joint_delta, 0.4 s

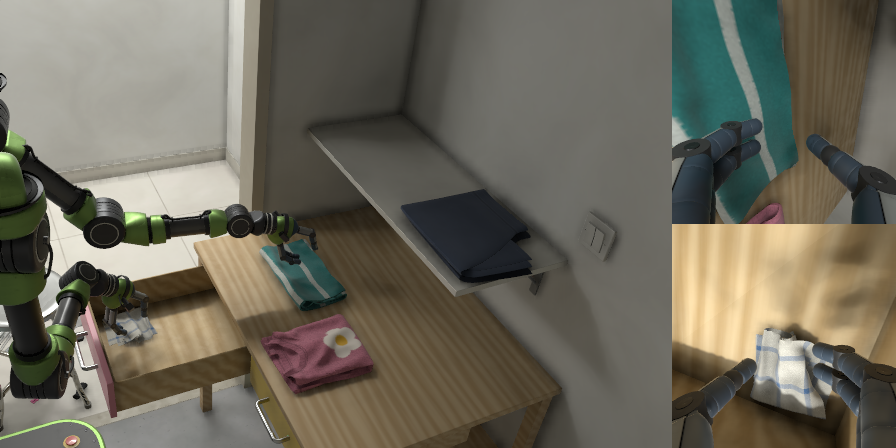R joints -66 -2 93 131 63 60, 358 129 685, 27 -2 -96, -93 -27 -25, 55, tips 0 -36 145, 12 36 146, -12 36 147. L joints -11 34 58 9 -12 169, 845 69 839, 62 -12 -77, 75 -20 63, 44, tips 0 31 145, 12 -30 147, -12 -30 147. Torso joints 547. Base. Camera 53 -1356 2104, 43 69 -58, 88 -46 10

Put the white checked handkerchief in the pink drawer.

R531484508524444422494t500504500i500497500m500497500 L500500500500500500501t500500500i500500500m500500500 B500500500
